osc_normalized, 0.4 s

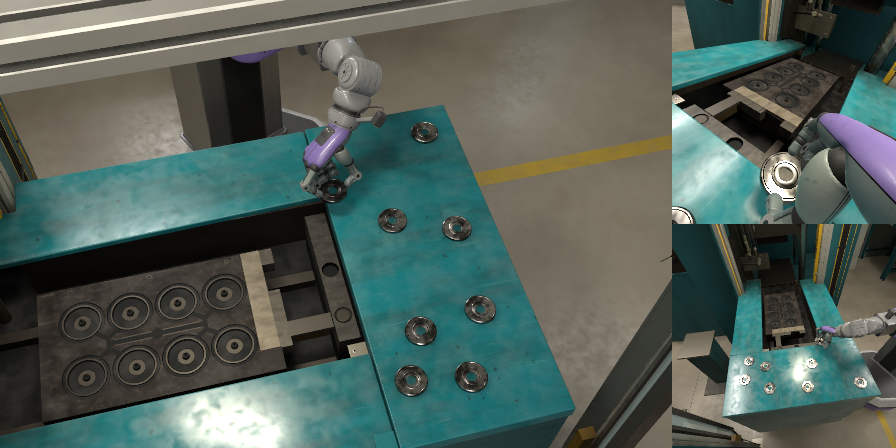R 648 -250 191, 43 -5 -90, -19 -98 -3, 25, tips 16 16 108, 16 78 105, 6 34 80, -9 30 72, -18 31 64. Base. Camera 1403 -865 1475, -44 36 -82, 63 78 1

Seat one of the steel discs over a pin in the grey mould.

[0.028, -0.601, 0.004, -0.011, -0.001, -0.115, 0.78, 0.006, 0.013, 0.000, 0.006, -0.017, -0.006, 0.000, -0.007, -0.009, 0.001, 0.000, -0.012, 0.000, 0.000, 0.000, 0.000, 0.000, 0.000]
